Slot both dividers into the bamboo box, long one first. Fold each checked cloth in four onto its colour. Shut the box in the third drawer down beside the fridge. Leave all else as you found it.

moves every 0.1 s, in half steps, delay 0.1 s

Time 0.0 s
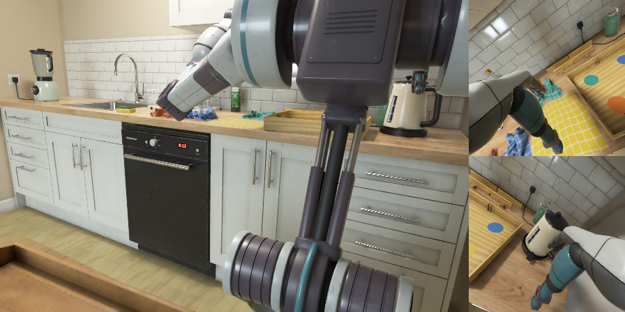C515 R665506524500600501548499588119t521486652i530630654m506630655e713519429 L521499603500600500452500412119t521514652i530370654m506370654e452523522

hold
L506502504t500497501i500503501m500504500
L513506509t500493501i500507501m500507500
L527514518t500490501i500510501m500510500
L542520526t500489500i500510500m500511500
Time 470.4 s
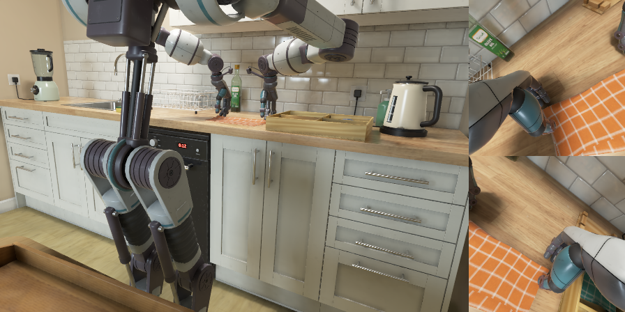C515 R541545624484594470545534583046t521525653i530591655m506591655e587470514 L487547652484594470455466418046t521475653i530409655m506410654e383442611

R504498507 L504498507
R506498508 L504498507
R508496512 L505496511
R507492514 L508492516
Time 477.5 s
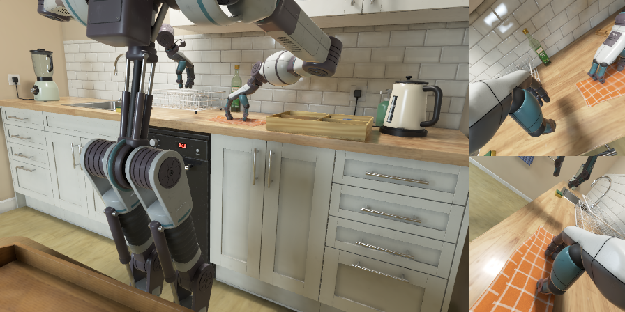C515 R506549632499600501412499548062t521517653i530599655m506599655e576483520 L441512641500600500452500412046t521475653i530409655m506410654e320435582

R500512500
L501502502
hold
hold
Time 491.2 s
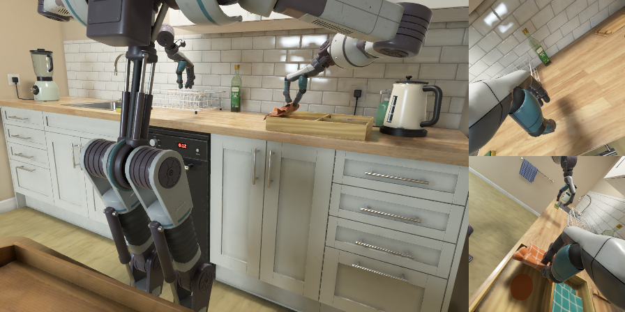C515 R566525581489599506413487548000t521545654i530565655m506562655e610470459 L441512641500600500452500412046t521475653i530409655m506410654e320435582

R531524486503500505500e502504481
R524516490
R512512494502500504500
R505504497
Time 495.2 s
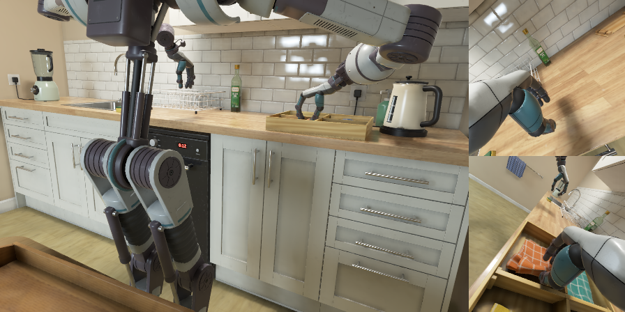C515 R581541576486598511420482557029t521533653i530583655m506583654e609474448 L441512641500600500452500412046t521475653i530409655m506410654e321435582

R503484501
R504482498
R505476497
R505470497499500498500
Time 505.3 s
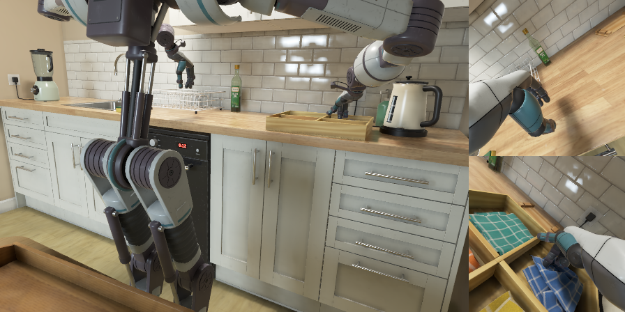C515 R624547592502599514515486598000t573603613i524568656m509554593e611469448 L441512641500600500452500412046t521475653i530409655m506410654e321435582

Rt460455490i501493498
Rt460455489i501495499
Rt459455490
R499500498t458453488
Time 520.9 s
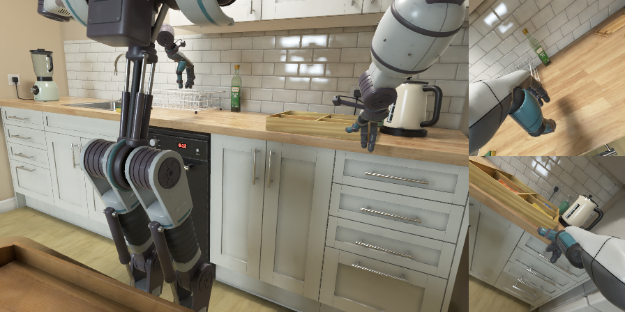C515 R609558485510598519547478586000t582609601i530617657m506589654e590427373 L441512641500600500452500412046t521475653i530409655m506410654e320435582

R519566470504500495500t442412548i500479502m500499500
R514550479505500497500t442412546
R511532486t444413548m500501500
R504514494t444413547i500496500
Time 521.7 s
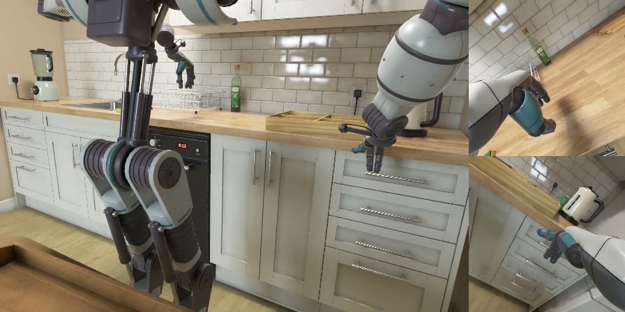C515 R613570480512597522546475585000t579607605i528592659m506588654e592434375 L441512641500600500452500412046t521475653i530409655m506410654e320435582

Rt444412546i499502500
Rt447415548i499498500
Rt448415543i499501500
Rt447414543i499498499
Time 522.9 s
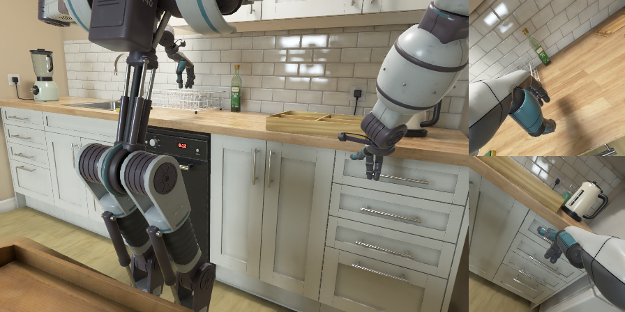C515 R612578479511597521546476585000t582609601i527593659m506588654e595437381 L441512641500600500452500412046t521475653i530409655m506410654e319442582

R500536500t441411548e508524520 Le495544503
R501536502t448415545i501501500e508526520 Le496540500
R501540502t445415545i501498500e508530520 Le496542502
R501540502t441411548i501502500e507532519 Le496546502
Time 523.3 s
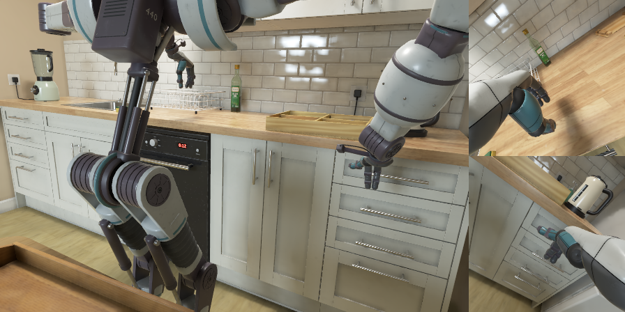C515 R612586479512597521546476585000t582609602i527592659m506588654e597441384 L441512641500600500452500412046t521475653i530409655m506410654e318449583

R502538504t444411546i501498500e506532517 Le498548501
R501538502t445413546i500502500e506530517 L500498500499500498500e499542503
R501538502t442410549i500498500e506532515 Le500542504
R501534502t441412548i500503500e505528513 L502500499e503538505
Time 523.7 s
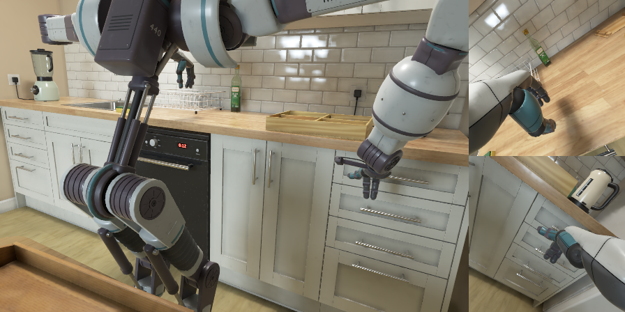C515 R612594479512597521546476585000t580608604i527592659m506588654e598448388 L441512641500600500452500412046t521475653i530409655m506410654e317459584

R502528504502500499500t449416544i500498500e506526512 Le503532505
R501526502t449415545i500502500e505522511 L500502500e503526505
R501522502t445410549i500498500e505518511 Le502520504
R498518501t443414546i500501500e505514509 L500504500e502518504
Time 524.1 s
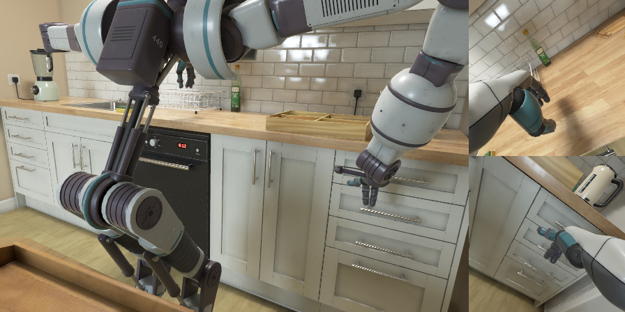C515 R613600479512597522546475585000t581609602i527594659m506588654e600454391 L441512641500600500452500412046t521475653i530409655m506410654e318466584

R500510500t447414547i500498500e504508507 Le502510504
Rt446413546e503502505 L500504500
R501502502t447415544i500498500
Rt445413544i500498500
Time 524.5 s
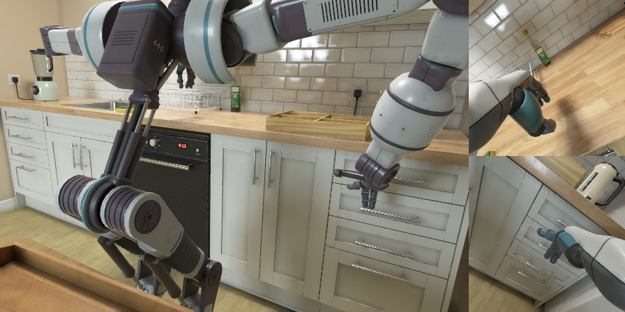C515 R613602480512597522546475585000t578607606i527594659m506588654e600456392 L441512641500600500452500412046t521475653i530409655m506410654e318469585

Rt450417543
Rt446415545i500498500
Rt442411548i500498500
Rt444413546
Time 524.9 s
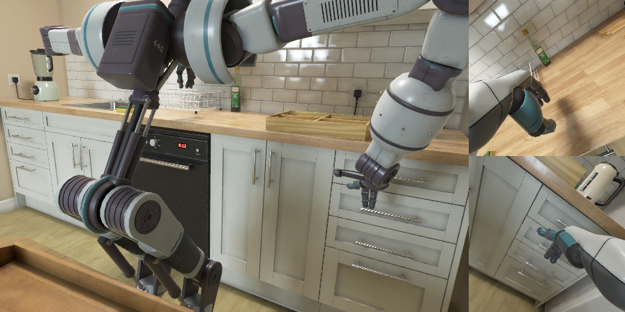C515 R613602480512597522546475585000t580608605i526593659m506588654e600456392 L441512641500600500452500412046t521475653i530409655m506410654e318469585

Rt448416546
Rt443413549
Rt442410549i501501500
Rt447415546i501498500
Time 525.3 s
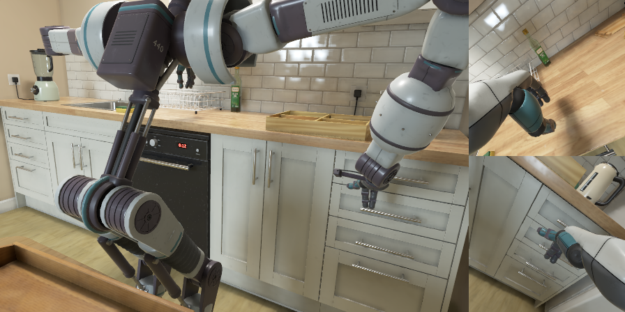C515 R613602480512597522546475585000t579607605i526593659m506588654e600456392 L441512641500600500452500412046t521475653i530409655m506410654e318469585

Rt448417542i500498500
Rt449413543
Rt447415543i499502500
Rt451416544i499498500
Rt448411547i499498500
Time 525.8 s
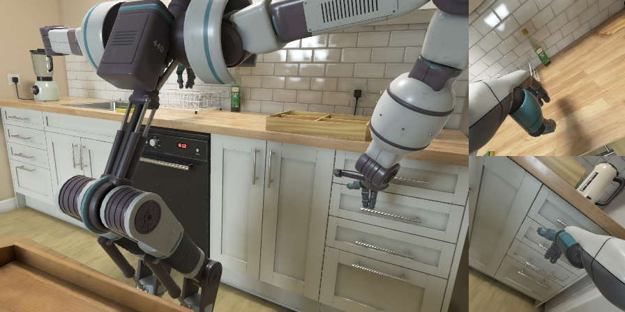C515 R613602480512597522546475585000t582609601i526594659m506588654e600456392 L442512641500600500452500412046t521475653i530409655m506410654e318469585

Rt443413548i501498500
Rt446413549i500499500
Rt446411547i500498500
Rt445415544i502498500
Rt448414545i501499500
Rt448412545i502501500
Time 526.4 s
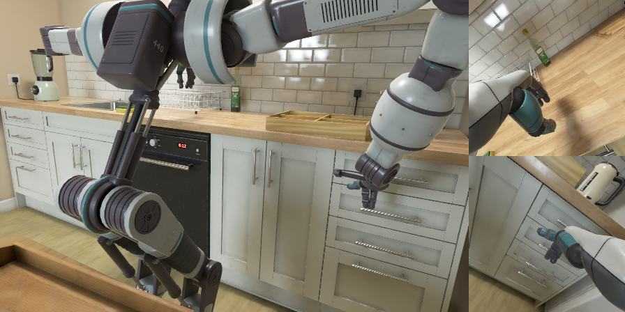C515 R613602480512597522546475585000t579607605i525592659m506588654e600456392 L442512641500600500452500412046t521475653i530409655m506410654e318469585

Rt447415543i500502500
Rt445413545i500503500
Rt447412545
Rt449416542
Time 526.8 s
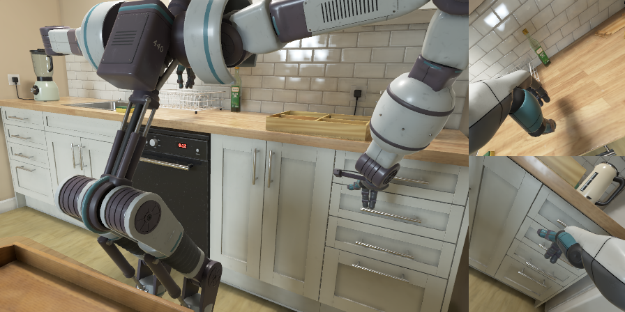C515 R613602480512597522546475585000t577607607i526595659m506588654e600456392 L441512641500600500452500412046t521475653i530409655m506410654e318469585

Rt452416542i500499500
Rt446412546
Rt443413548
Rt447414547
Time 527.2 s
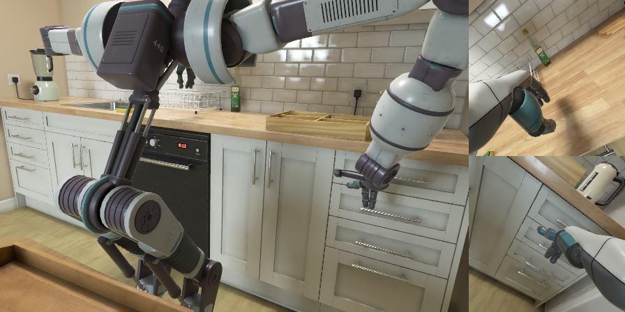C515 R613602480512597522546475585000t581609603i526596659m506588654e600456392 L441512641500600500452500412046t521475653i530409655m506410654e318469585

Rt448413544i502500500
R500500500502500499500t447415543i501500500
Rt449415544
Rt447411547
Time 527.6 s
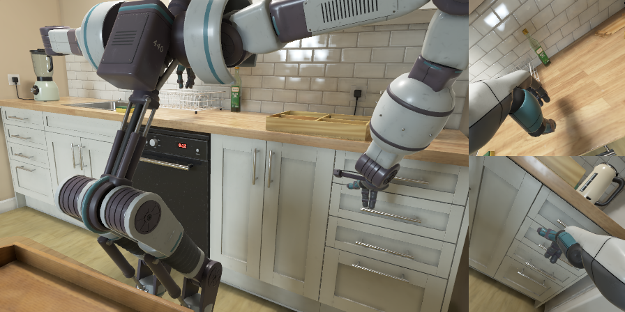C515 R613602480512597523546474585000t582609601i527596659m506588654e600456392 L442512641500600500452500412046t521475653i530409655m506410654e318469585

Rt442413548
Rt447413547
Rt447412545i501499500
Rt446415543
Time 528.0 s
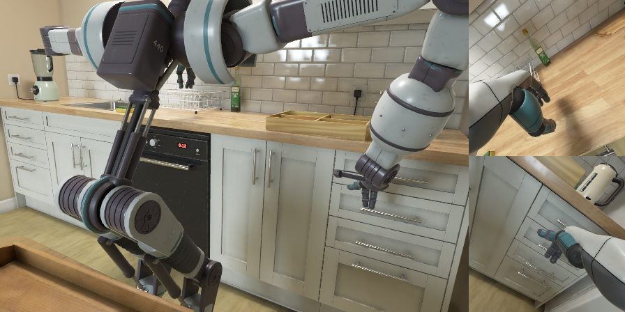C515 R613602480512597523546474585000t579608605i527597659m506588654e600456392 L441512641500600500452500412046t521475653i530409655m506410654e318469585

Rt475426545i501498500
Rt499448536i501497499
Rt512469522
Rt513491503i501497498
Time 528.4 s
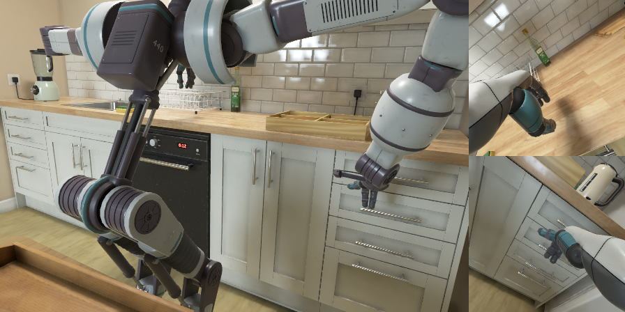C515 R613602480512597523546474585000t577608607i528594659m506588654e600456392 L441512641500600500452500412046t521475653i530409655m506410654e318469585

Rt504502497
Rt504499497
Rt507489501i500499499
Rt509484507
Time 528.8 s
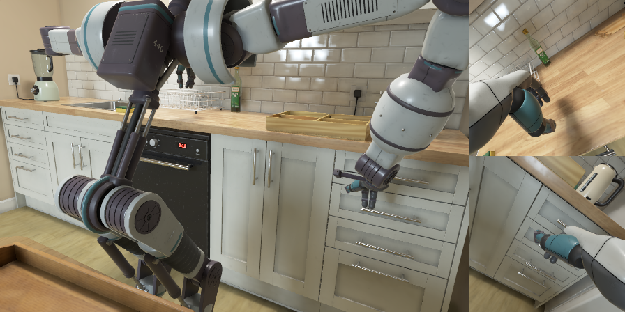C515 R613602480512597523546474585000t587600612i528591657m506588654e600456392 L441512641500600500452500412046t521475653i530409655m506410654e318469585

Rt508483506
Rt508482507i500500499
Rt508482506
Rt507482505i500499499
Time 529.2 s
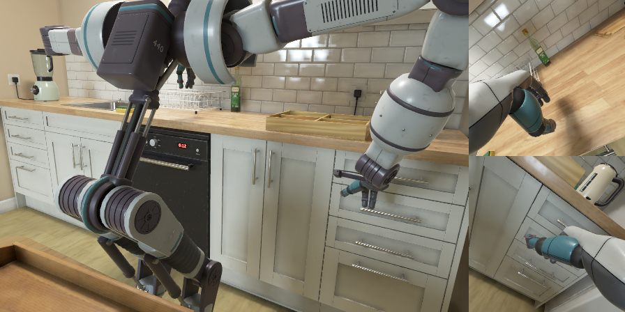C515 R613602480512597523546474585000t598579620i528590656m506588654e600456392 L441512641500600500452500412046t521475653i530409655m506410654e318469585

Rt506483504
Rt505483504
R501502497497500499500t505484502
R502508495496500500500t505486500
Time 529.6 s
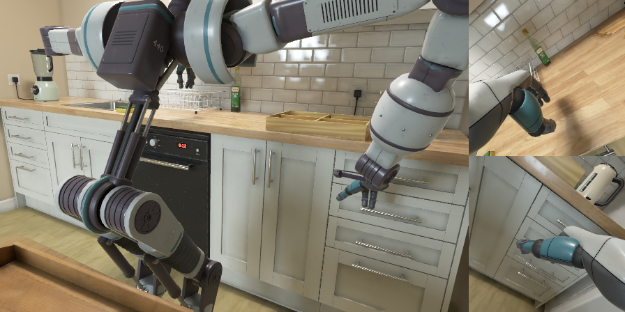C515 R613602480512597523546474585011t606557626i528589655m506588654e600456392 L441512641500600500452500412046t521475653i530409655m506410654e318469585

R501514493492500502500t504489500
R501520488490498503500t503490499
R501526484487498502500
R500532482484496504500
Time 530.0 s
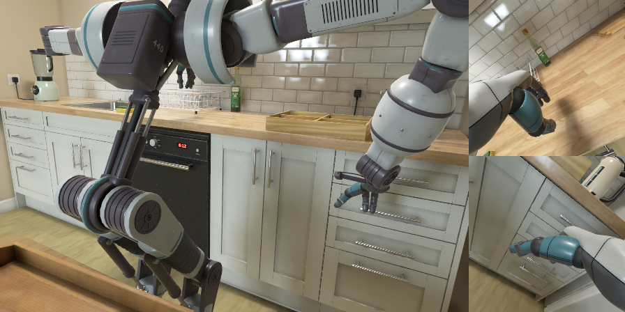C515 R613606477511598517546480587025t610543625i528589655m506588654e601457393 L441512641500600500452500412046t521475653i530409655m506410654e318469585

R497536481482496505500t501496499
R494540476481496507500t501496499
R490540476480494508500t501494499
R486542473479492511500t502492499
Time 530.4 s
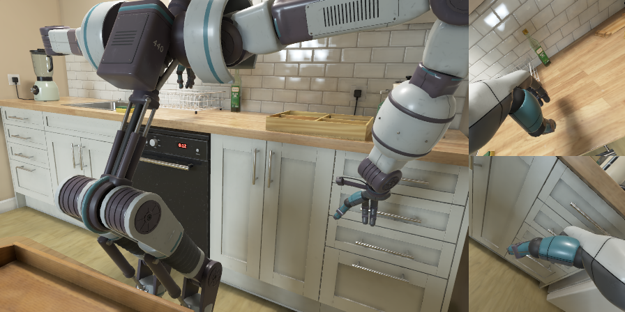C515 R612614472507600504543494590030t612538624i528589655m506588654e603459395 L442512641500600500452500412046t521475653i530409655m506410654e318469585

R482544473480490513500t502490499
R476544474481490516500t502486499
R473542478482490518500t494478504
R466540482483488520500t491477506
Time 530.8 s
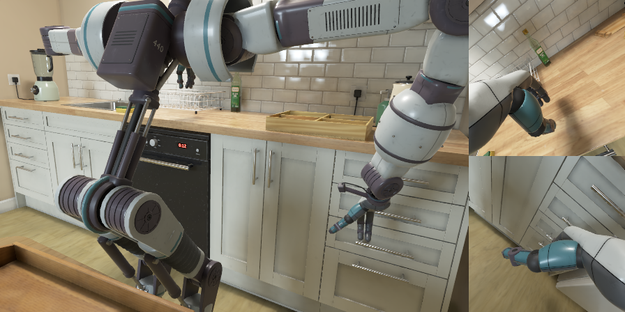C515 R607624466497599489536511592043t614525624i528589655m506588654e605463398 L442512641500600500452500412046t521475653i530409655m506410654e318469585

R461536486489486522500t489483507e509530513
R458530492494486523500t488490507e505530506
R458526501499488525500t487495507e505532506
R459524508504488525500t487496507e505530506
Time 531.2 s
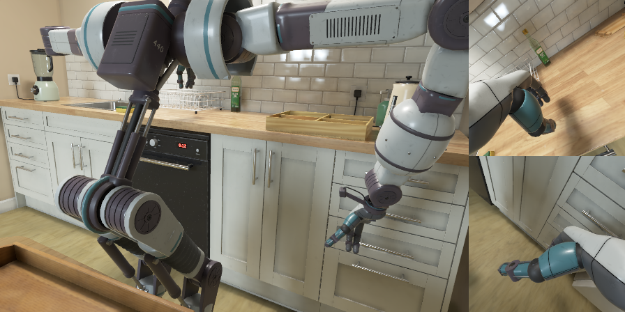C515 R596632463480596481522523595065t597503634i528589655m506588654e607471401 L441512641500600500452500412046t521475653i530409655m506410654e318469585

R461520516508488525500t486497507e506534508
R463514524515490524500t486498507e505534504
R468510530520494521500t485498507e502534504 Le501502502
R479504538526498516500t485498506e500534504
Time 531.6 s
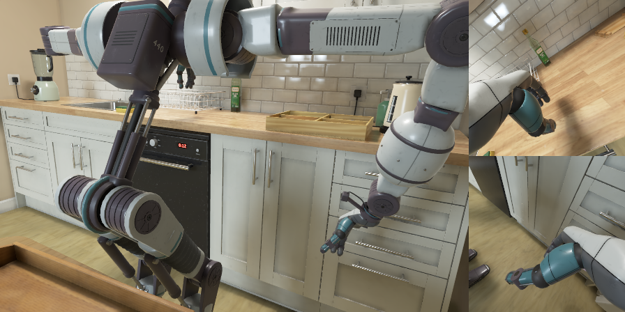C515 R588635467467593486512518598068t581500642i528589655m506588654e608476402 L442512641500600500452500412046t521475653i530409655m506410654e318469585

R487502540529500512500t485499505
R499500546533502508500t485499504
R511498548535506502500t485500504
R523496545535510498500t485500503
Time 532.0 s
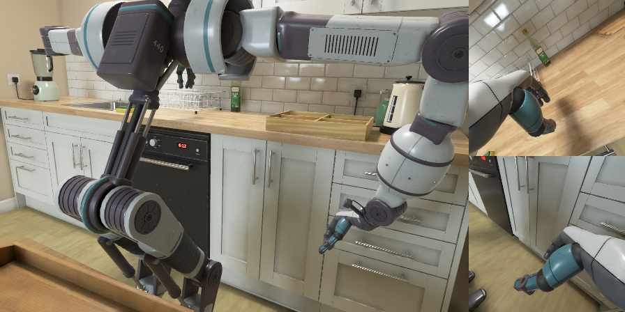C515 R586635478460591508511497599070t562499649i528589655m506588654e608484402 L441512641500600500452500412046t521475653i530409655m506410654e318470585

R533496539533514494500t485500503
R543496536532518488500t484501502e492530488
R553494529532520484500t484501502e488532486
R566494524532524479500t484501501
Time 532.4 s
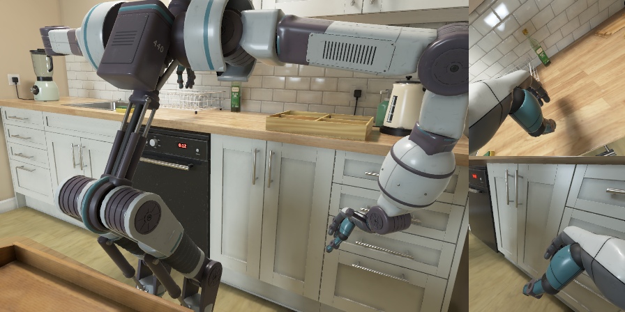C515 R596633488468588536522470593069t539499653i528589655m506588654e606492401 L441512641500600500452500412046t521475653i530409655m506410654e318469585

R573494515528526475500t484502500
R571496507521526476500t488502500
R569496498517526476500t493501500
R568496492514526475500t497500500e487520484
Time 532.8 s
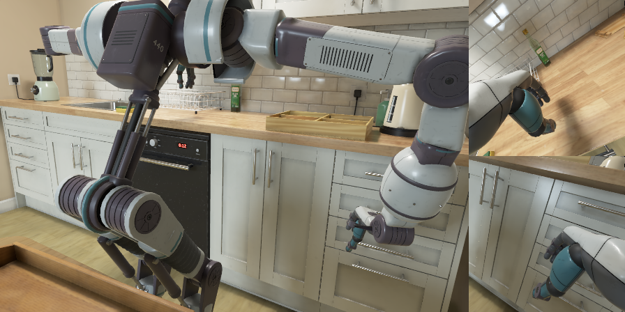C515 R611632491489584553530452582067t523501653i528589655m506588654e605496399 L442512641500600500452500412046t521475653i530409655m506410654e318469585

R564496485510526475500e486520482
R561498478506524477500
R556496478505520479500
R548498480504518482500
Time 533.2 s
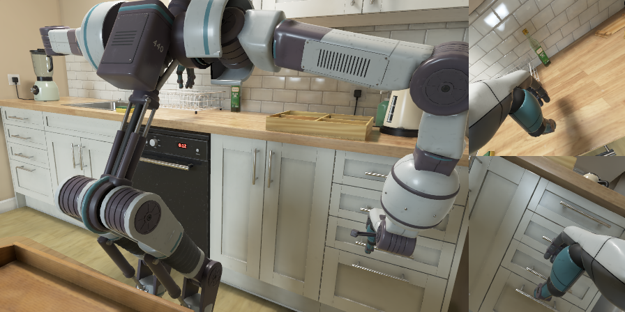C515 R626630487513580558535441573067t522501653i528589655m506588654e603499396 L441512641500600500452500412046t521475653i530409655m506410654e318469585

R539500480503516483500
R529500483500514487500
R522498486500510491500
R514498493499506494500
